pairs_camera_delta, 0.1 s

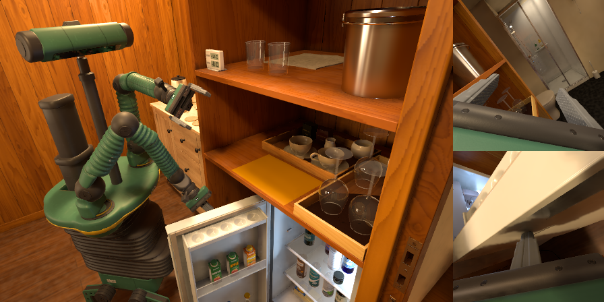R -38 292 1198, 69 72 13, -73 68 10, 0. L -96 -131 875, 58 37 -72, -51 86 3, 110. Camera 1539, -6 -89 -46

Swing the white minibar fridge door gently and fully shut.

R: position x=+9 y=+13 z=-27 rotation rx=+0.5 ry=+0.8 rz=-0.6 grip=+1 | L: position x=+0 y=+0 z=+0
